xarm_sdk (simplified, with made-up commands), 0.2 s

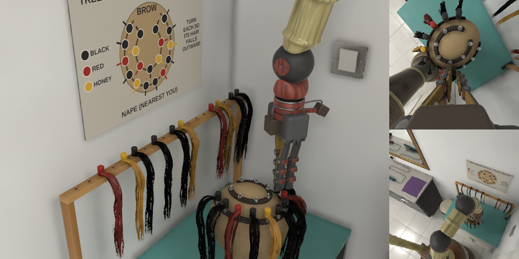R 488 12 986, 0 0 -100, 91 -43 0, 12. Base. Camera 15 746 1543, 64 -62 -45, -70 -72 0
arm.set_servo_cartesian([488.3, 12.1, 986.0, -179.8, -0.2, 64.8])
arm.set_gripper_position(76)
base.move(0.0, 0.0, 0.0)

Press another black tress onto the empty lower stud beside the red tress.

arm.set_servo_cartesian([489.2, 11.1, 986.1, -179.9, 0.0, 64.9])
arm.set_gripper_position(1)
base.move(0.1, -0.1, 0.0)
